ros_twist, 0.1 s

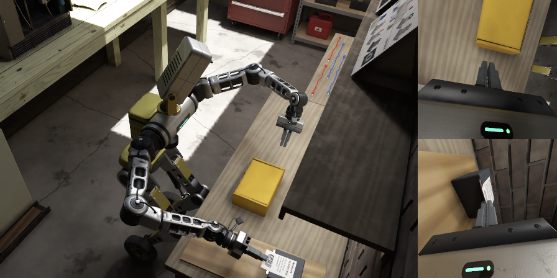R 641 -368 92, 98 6 -20, 20 1 98, 0. L 530 159 156, 0 -42 -91, -100 -1 0, 4. Base. Camera 713 -1108 1347, -28 66 -70, 90 44 5

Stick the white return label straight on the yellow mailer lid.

right_twist: {linear: {x: 0.000, y: 0.000, z: 0.000}, angular: {x: 0.00, y: 0.00, z: 0.00}}
right_gripper: {position: 0.000}
left_twist: {linear: {x: 0.000, y: 0.000, z: 0.000}, angular: {x: 0.00, y: 0.00, z: 0.00}}
left_gripper: {position: 0.007}
cmd_vel: {linear: {x: 0.000, y: 0.000}, angular: {z: 0.00}}
